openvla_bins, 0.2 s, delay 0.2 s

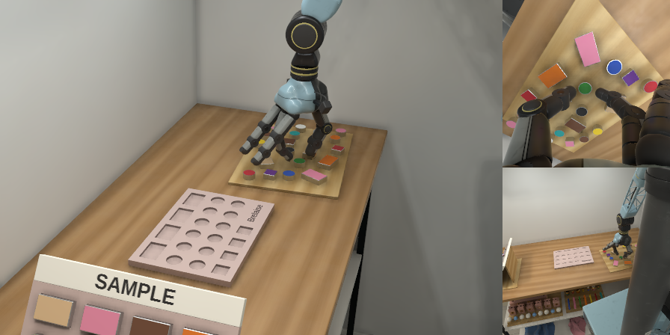R 111 -40 1499, -2 89 45, -91 17 -38, 34, tips 0 -30 176, 30 123 159, 0 27 178, -30 123 159. Camera 694, 3 -89 -46

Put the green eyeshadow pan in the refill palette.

128 130 129 128 128 128 57 128 128 128 128 128 128 128 128 128 128 128 128
